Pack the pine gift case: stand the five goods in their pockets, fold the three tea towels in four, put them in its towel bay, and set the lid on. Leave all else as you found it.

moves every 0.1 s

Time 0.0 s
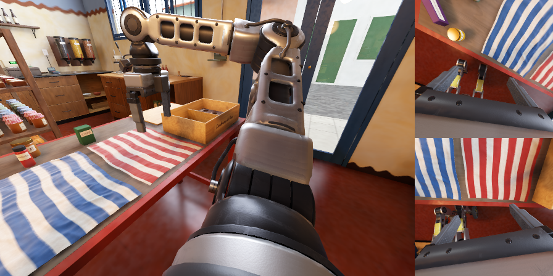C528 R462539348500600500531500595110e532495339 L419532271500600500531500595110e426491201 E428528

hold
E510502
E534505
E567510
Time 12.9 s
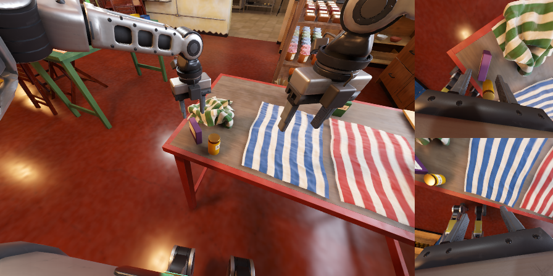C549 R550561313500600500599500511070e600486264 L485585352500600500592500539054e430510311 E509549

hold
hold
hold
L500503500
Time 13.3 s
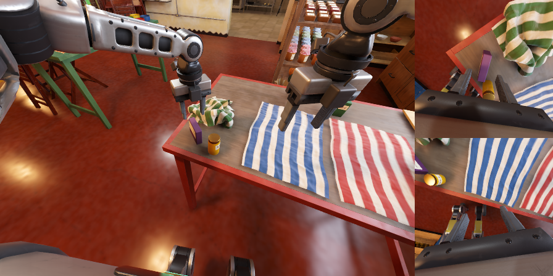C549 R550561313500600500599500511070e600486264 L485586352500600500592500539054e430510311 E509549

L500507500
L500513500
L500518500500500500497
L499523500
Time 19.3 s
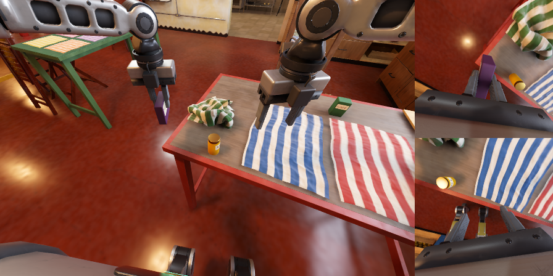C549 R539565318500600500599500516070e598502277 L462573348500600500600500505024e407505301 E509549

hold
R500500500
hold
hold
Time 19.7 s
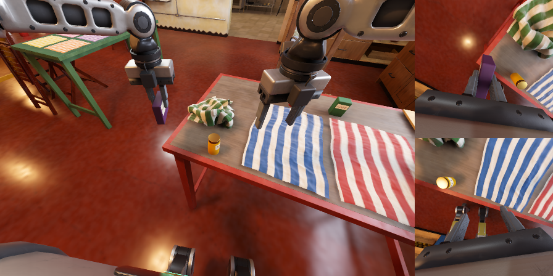C549 R539564318500600500599500516070e598502278 L461572347500600500600500503024e407504301 E509549

R503499500 L500499500
R507498501501502500500
R511496502502504500500
R515495503502506499500
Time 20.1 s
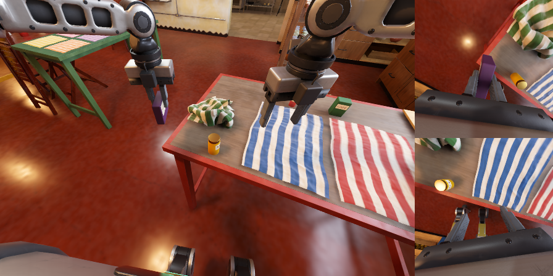C549 R542563319500600502599500512070e600502276 L461572347500600500600500503024e407504301 E509549

R519494504502508499500e507491489
R523492504503509499500e508489486
R526490503504511499500e511489482
R530489502504512499500e513492480
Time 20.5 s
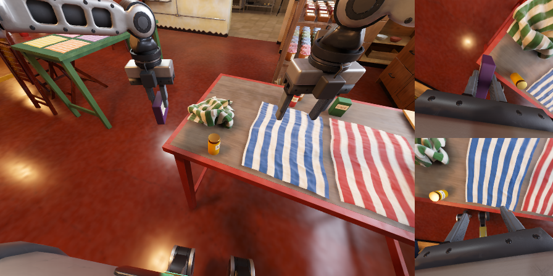C549 R551560320502600506600498499070e604498270 L461572347500600500600500503024e407504301 E509549

R533488502505513500500e515493477
R535488500505515501500e515493474
R537487498505516501500e515494471
R538487496505517502500e516496469
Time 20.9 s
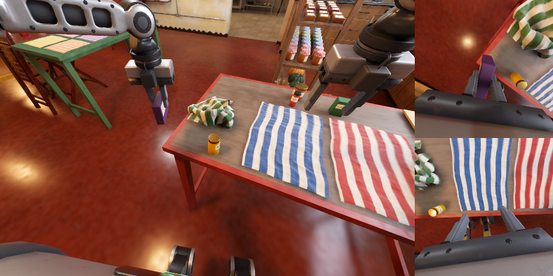C549 R566555320503599513597500477070e611495258 L461572347500600500600500504024e407504301 E509549

R538487494506518504500e517499466
R537489492506519505500e517503464
R536491490506519507500e516507463
R533493488506519509500e515511462
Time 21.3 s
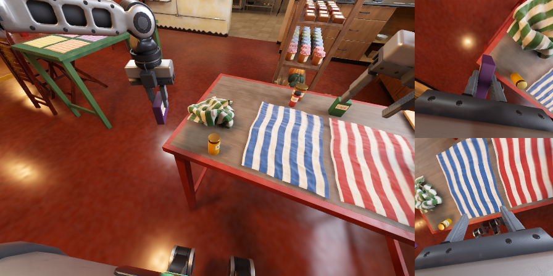C549 R585550316499597522584513448070e618497242 L461572347500600500600500503024e407504301 E509549

R530495487506519510500e514515463
R525498487506518512500e513521465
R520502488506517514500e512526467
R514505489505515515500e510530471
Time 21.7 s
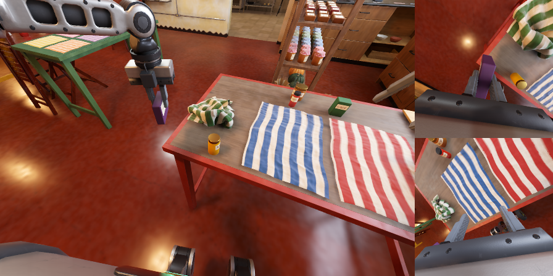C549 R595549311487593533563534430070e624506226 L461572347500600500600500503024e407504301 E509549

R508507492505513516500e508534476
R502510494504510516500e506536481
R497511496503507515500e504537487
R493512499502504513500
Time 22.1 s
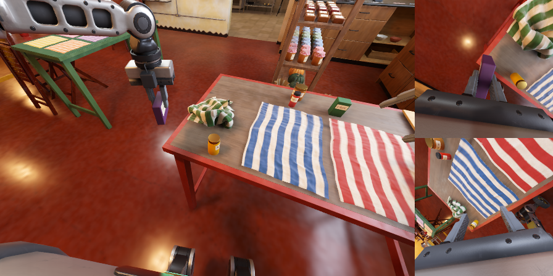C549 R595554308470586541543550425070e627522218 L461572347500600500600500504024e407505301 E509549

R491514501501500511500e501531500 Le500501500
R488515502500497509500e500530504
R485514504500495508500e499529509
R482515505499492506500e499524512
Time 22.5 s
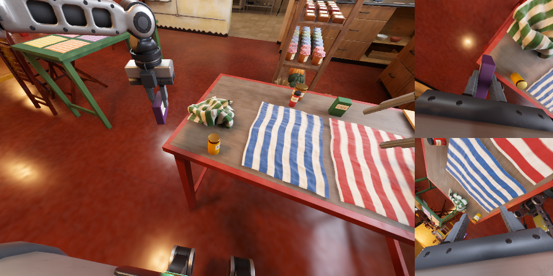C549 R589560310457581539540556427070e627535220 L461572347500600500600500503024e407504301 E509549

R479514506499490504500e498521517
R476512507500489503500e497519519
R474511507500488502500e496515522
R471509507500487501500e495512527
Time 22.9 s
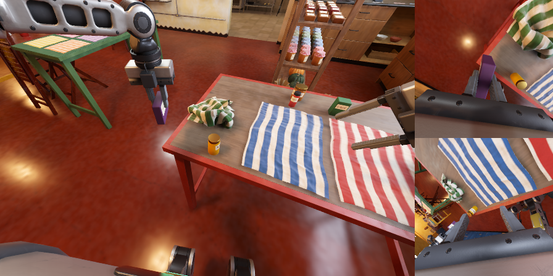C549 R578565313448580530549557435070e626543228 L461572347500600500600500504024e407505301 E509549

R470507508500486500500e495508528
R469506507500485499500e495504528
R470504506500485497500e494500530
R471503505500485495500e493497531
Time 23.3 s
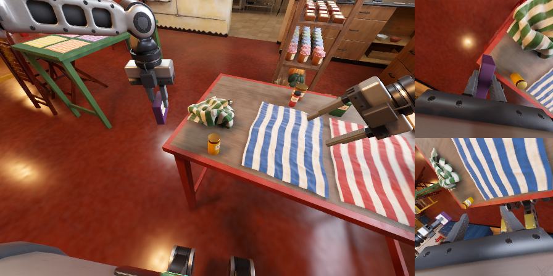C549 R566567315444581519563556446070e623545241 L461572347500600500600500503024e407504301 E509549

R472502504501485494500e492494530
R474502503501485494500e492490528
R477501503501485493500e492487527
R481501502501486491500e492485525
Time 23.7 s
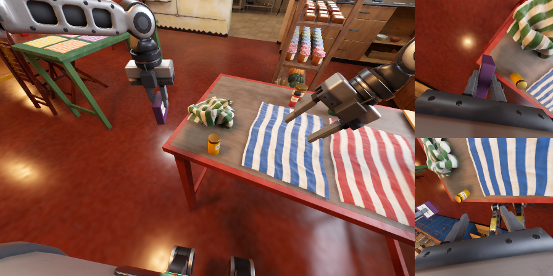C549 R554568317451587507580548465070e620541254 L461572347500600500600500503024e407504301 E509549

R484500501501487490500e491483524
R487500501501488490500e490481523
R490500502501489489500e492480518
R494500502501490489500e490480518
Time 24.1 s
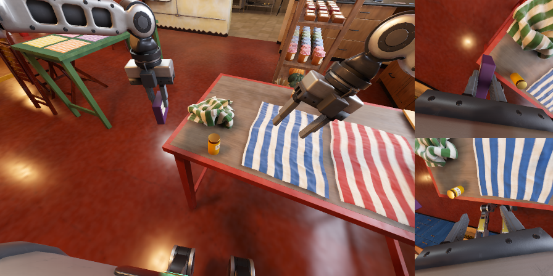C549 R549569318465594501592534481070e616533264 L461572347500600500600500503024e407505301 E509549

R496499501501491489500e492480514
R498499501501492490500e492480512 Le500501500
R500498502501493490500e492478510
R502498502501494490500
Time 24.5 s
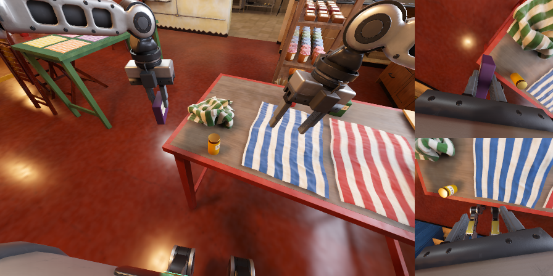C549 R548568318478598499597521492070e612524270 L461572347500600500600500503024e407505301 E509549

R504498502501495490500e493484507
R505498502501495491500e494483505
R505497502501496492500e494484504
R504497501501497494500e495487503
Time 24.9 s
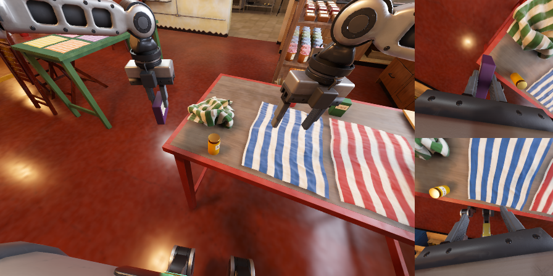C549 R550567319493600499600507500070e609517272 L461572347500600500600500504024e407504301 E509549

R504498501501498495500e496489502
R503498501500498495500e496490502
R502499501500499496500
R502499501500499498500
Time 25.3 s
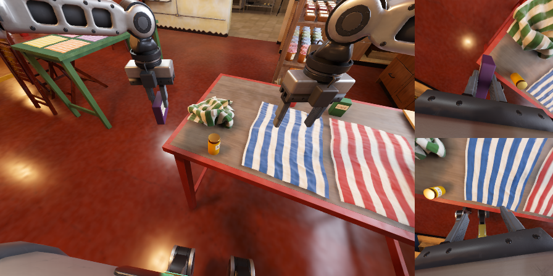C549 R551566320500600500600500502070e607513273 L461572347500600500600500503024e407505301 E509549

hold
hold
hold
R497501501 L498499500500501500500
R493502502 L496497499500503500500
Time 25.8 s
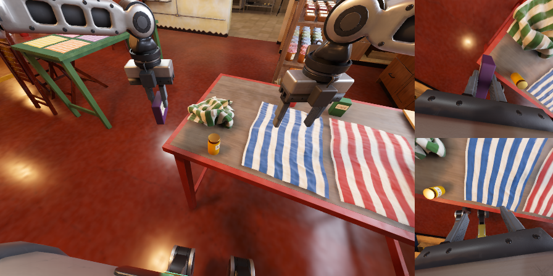C549 R551566320500600500600500503070e606513274 L460572347500600500600500503024e407505301 E509549

R487504504 L493495498500505500500
R482505506501499500500 L490493497500507500500
R476507507501498500500 L486491496500510500500
R470509508500498500500 L483490495500512500500
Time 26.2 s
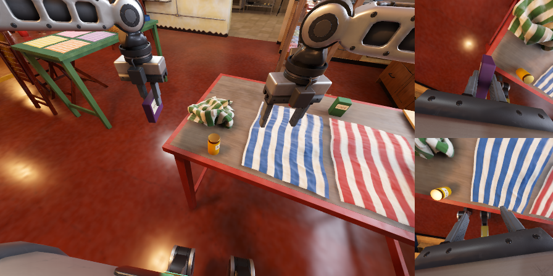C549 R542569323500600500600500505070e601514279 L455569346500600500599500490024e403504298 E509549

R465511510e473500521 L482490495500512500500
R462512512500498500500 L483490495500512500500
R461512512 L486491496500510500500
R461512512501498500500 L488492496500508500500
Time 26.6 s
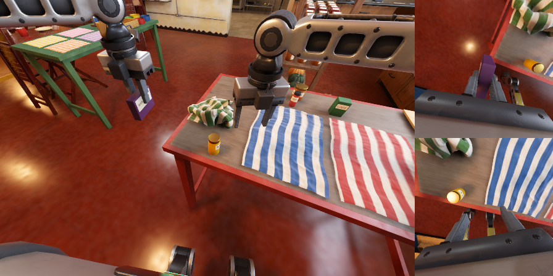C549 R525574328500600500600500507070e588515288 L448565344500600500596500474024e397505294 E509549

R462513512501498500500 L492494498500506500500
R463513511500498500500 L495496499500504500500
R467515510500498501500e468507512
R472516509
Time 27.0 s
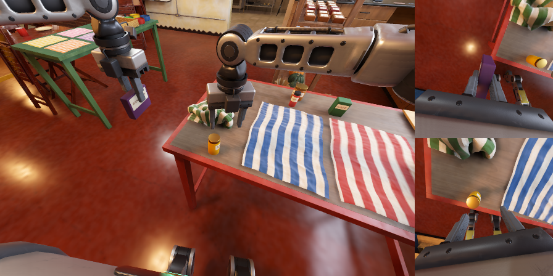C549 R510581333500600500599500510070e573518295 L447564343500600500595500469024e395505292 E509549

R479519506501499500500
R484520505
R489521503
R494522502
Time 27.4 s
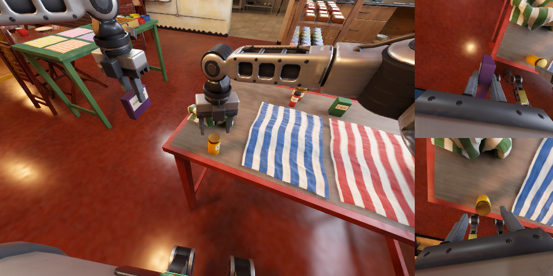C549 R504590334500600500599500511070e565523297 L447564343500600500595500469024e395505292 E509549

R497523501
R499522501
R500520500
R500517500
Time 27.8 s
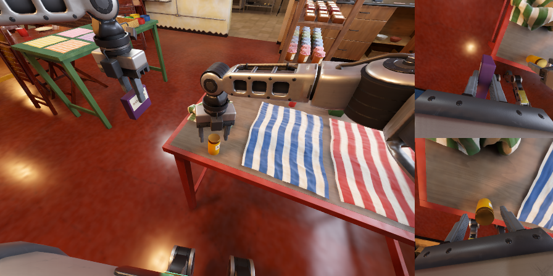C549 R503599335500600501599500511070e563529297 L447564343500600500595500469024e395505292 E509549

R500514499e499505500
R500511500e498503500 Le501498500
R500507500e499503500
R500505500e499502500
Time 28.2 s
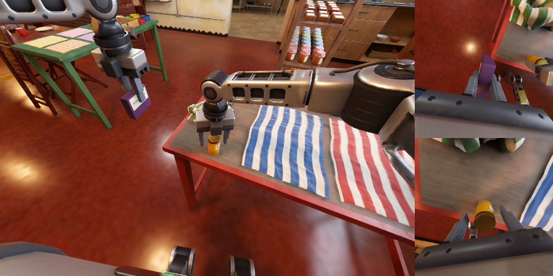C549 R503603335500600501599500511070e563531298 L446563343500600500595500469024e395504292 E509549

hold
hold
hold
R500500500500500500497
hold
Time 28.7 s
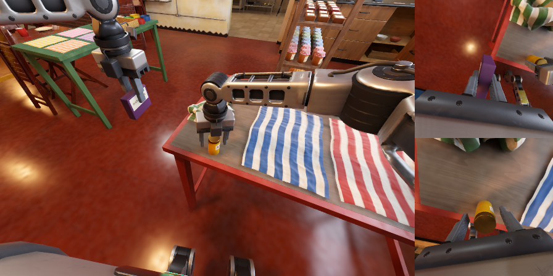C549 R503604335500600501599500511067e562531298 L447564343500600500595500469024e395504292 E509549

R500500500500500500497
hold
R500499500500500500497
hold
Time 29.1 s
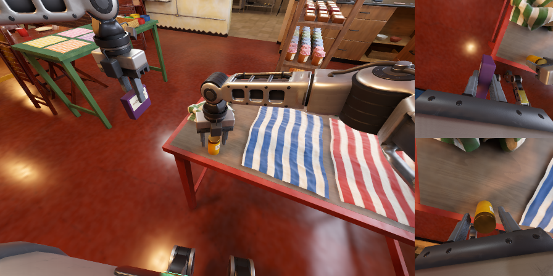C549 R503604335500600501599500511061e562531298 L447564343500600500595500469024e395504292 E509549

R500500500500500500497
hold
R500500500500500500497
hold
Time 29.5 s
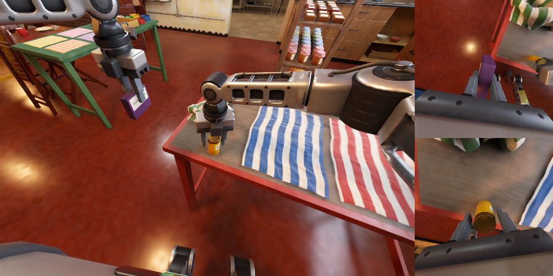C549 R503604335500600501599500511055e562531297 L447564343500600500595500469024e395504292 E509549

R500500500500500500497
hold
R500500500500500500497
hold
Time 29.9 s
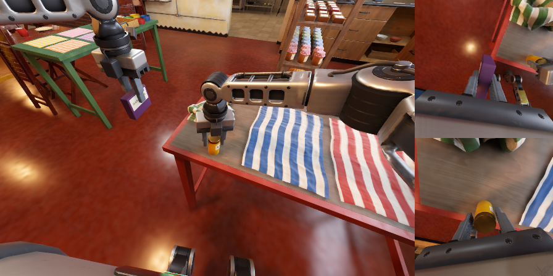C549 R503604335500600501599500511049e562531298 L447564343500600500595500469024e395504292 E509549

R500500500500500500497
hold
R500500500500500500497
hold
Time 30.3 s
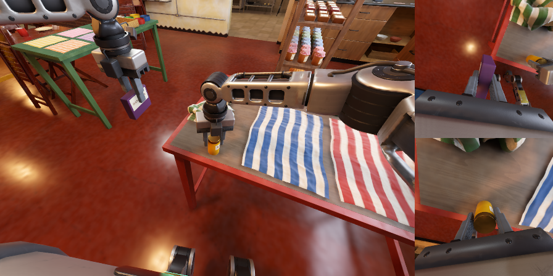C549 R503604335500600501599500511044e562531298 L447564343500600500595500469024e395504292 E509549

R500500500500500500497
hold
R500500500500500500497
hold
R500500499500500500497
R500500499500500500497
R500500500
hold
R500500500500500500497
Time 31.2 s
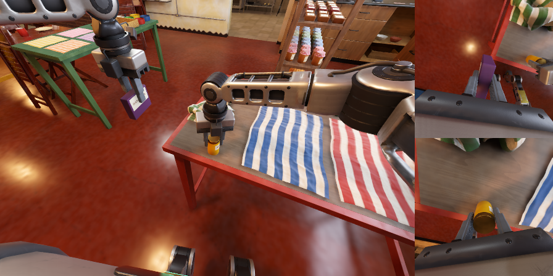C549 R503604335500600500599500511041e562531298 L447564343500600500595500469024e395504292 E509549

R500498500
R500496500
R500492500
R501488500
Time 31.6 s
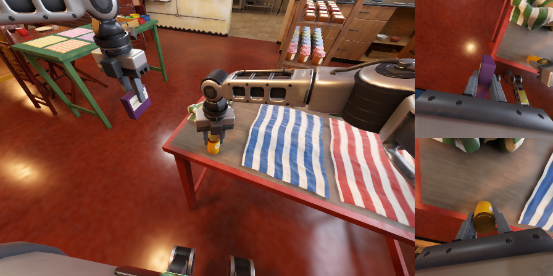C549 R503602335500600501599500511041e563531297 L447564343500600500595500469024e395504292 E509549

R502484500
R502479499
R504475498
R509474498500502500500
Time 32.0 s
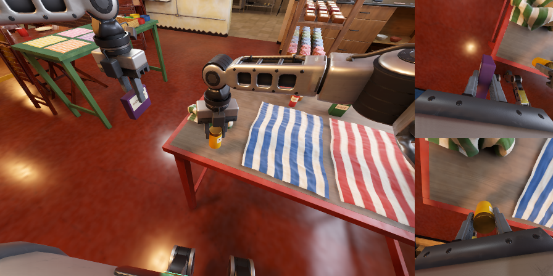C549 R504594334500600501599500511041e565526297 L447564343500600500595500469024e395504292 E509549

R515475497500504500500e516483496
R519476495500505500500
R525478494500507500500
R530480493500509500500
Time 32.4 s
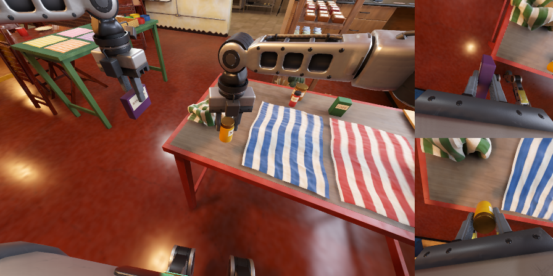C549 R514582332500600501600500501041e574519295 L447563343500600500595500469024e395504292 E509549

R535482491499510500500
R537483490499510500500
R538483490500511500500e533487482
R538483491500511500500
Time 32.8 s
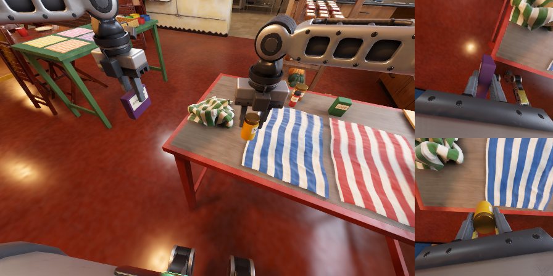C549 R530575328500600501599500485041e588515288 L447563343500600500595500469024e395505292 E509549

R539483491500511500500
R539483491500511500500
R536484491500510500500
R532486491499509500500
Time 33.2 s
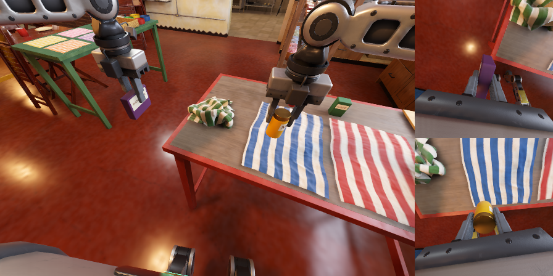C549 R547568324500600501595501470041e601513279 L446564343500600500595500469024e395505292 E509549

R528488493499508500500
R523490495500507500500
R517492496500505499500
R511494497500503499500
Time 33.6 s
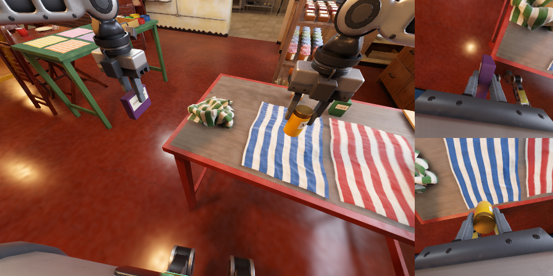C549 R556564322500600501592500461041e608512272 L446564343500600500595500469024e395505292 E509549

R506497498
hold
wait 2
B500500499
B500500495
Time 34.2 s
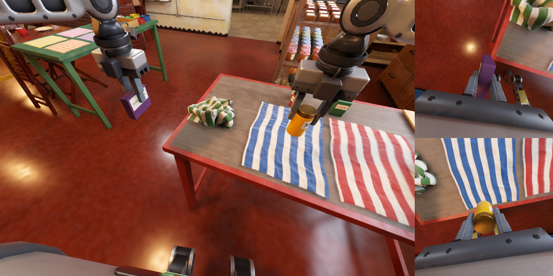C549 R557564321500600501592500460041e609512271 L447564343500600500595500469024e395504292 E509549

B500500489
B500500482
B500500476
B500500471
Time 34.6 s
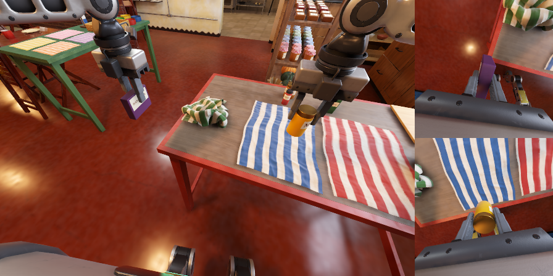C549 R557564321500600501592500460041e609512271 L447564343500600500595500469024e395504292 E509549

R501499500 B500500466
B500500461
R501499500500501501500 B500500455
L501499500 B500500450
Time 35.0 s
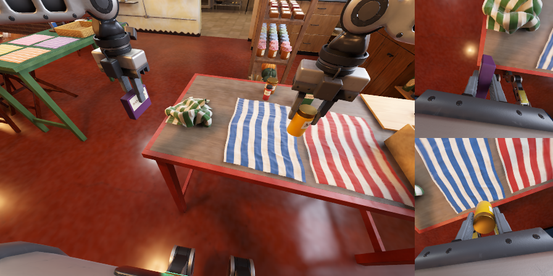C549 R557563322500600501592500460041e609512271 L447564343500600500595500469024e395504292 E509549

R500500499 B500500445
R500500499 B500500441
B500500437
B500500433
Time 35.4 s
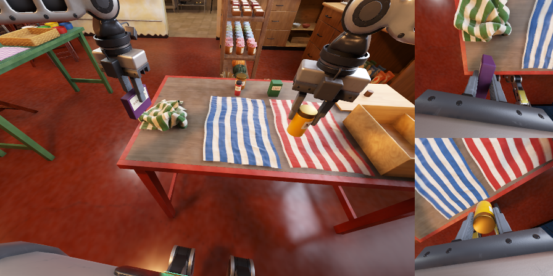C549 R557564321500600501591501460041e609512271 L447564343500600500595500469024e396504292 E509549

B500500430
B500500427
B500500424
L501500500 B500500421
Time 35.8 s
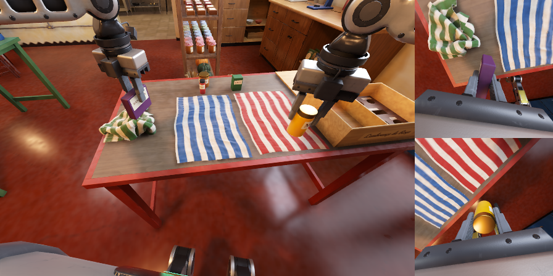C549 R557564321499600501592501460041e610512267 L447564343500600500595500469024e398504295 E509549

B500500419
B500500417
B500500416
R501499499 L500499500500501500500 B500500416
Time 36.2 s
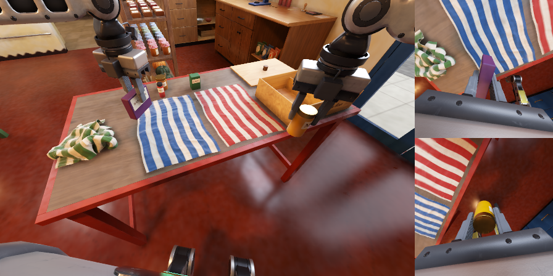C549 R557564321499600501592501460041e611512267 L447564343500600500595500469024e398504296 E509549

B500500416
L500499499 B500500416
B500500416
B500500417
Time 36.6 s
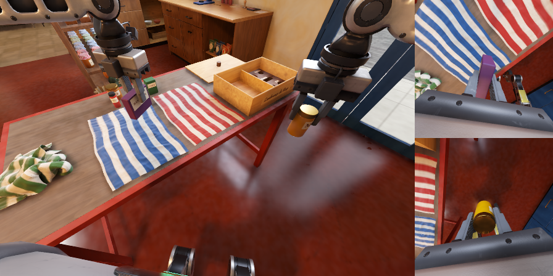C549 R557564321499600501592501460041e609512270 L447564343500600500595500468024e396504293 E509549

B500500418
B500500420
B500500422
R499499500500500499500 B500500424
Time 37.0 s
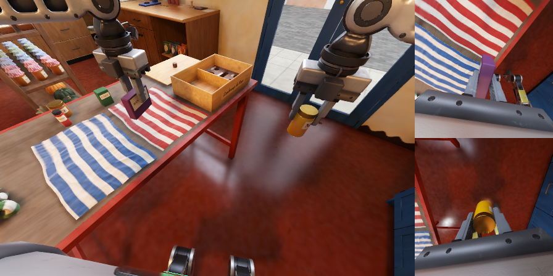C549 R557564321499600501592501460041e609512270 L447564343500600500595500468024e396504293 E509549

Re498496501 B500500427
B500500431
R500500500 B500500435
B500500438
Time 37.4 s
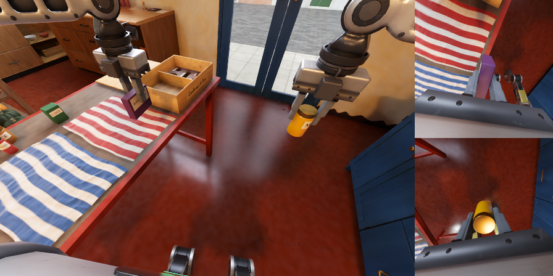C549 R557563321500600501592500460041e609511271 L447564343500600500595500468024e396504293 E509549

L499499500 B500500442
B500500447
B500500452
B500500457
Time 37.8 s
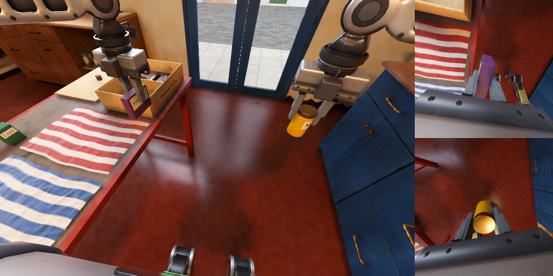C549 R557564321500600501592500460041e609511271 L447563343500600500595500468024e396504293 E509549

B500500462
R499499500 B500500468
L499500499500499500500 B500500473
B500500479
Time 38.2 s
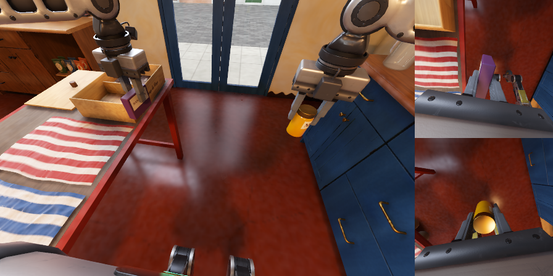C549 R557564321500600501592500460041e609511271 L447564343500600500595500469024e395504293 E509549

B500500484
L499499500 B500500490
hold
B505500505
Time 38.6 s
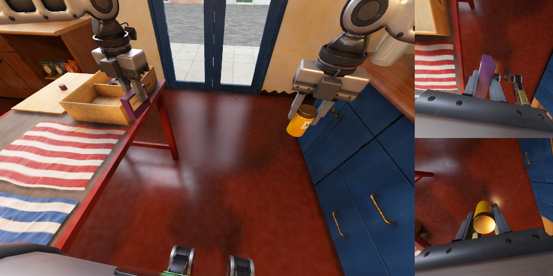C549 R557564321500600501592500460041e608511271 L446564343500600500595500469024e395505292 E509549

B513500514
R499500502 B523500522
B533501530
L499500500 B541502539
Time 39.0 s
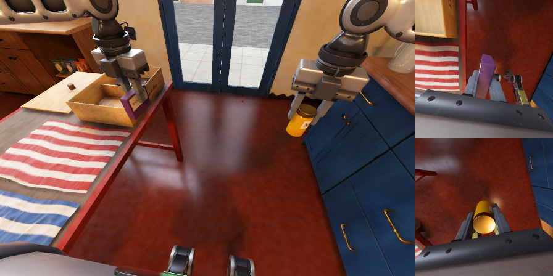C549 R557563322500600501592500460041e608511271 L446563343500600500595500469024e395505293 E509549

R499500501 B548502546
R499500501500499500500 B555502552
B560503557
B564504561
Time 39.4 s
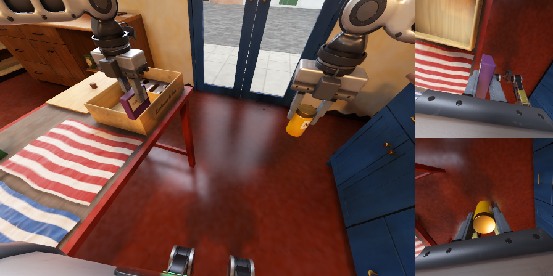C549 R557564322500600501592500461041e608511271 L446563343500600500595500469024e395505292 E509549

B566504564
L499500500 B568504566
B568504566
B567504564
